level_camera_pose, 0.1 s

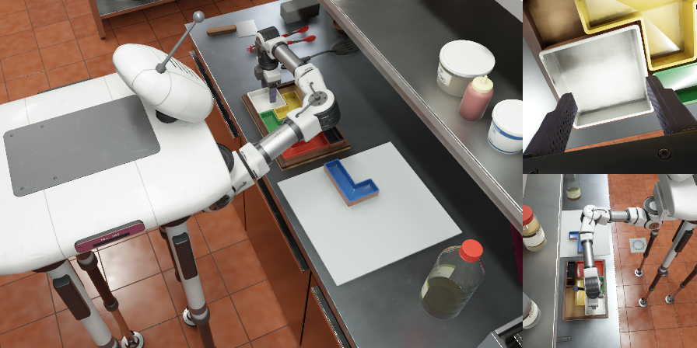R 16 1272 1344, 0 100 0, 34 -1 -94, 69. Base. Camera 1352, -1 79 61, 100 1 0
R504818586500600500534499406069 B500500500

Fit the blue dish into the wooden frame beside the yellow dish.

R510815577500600499520499402029
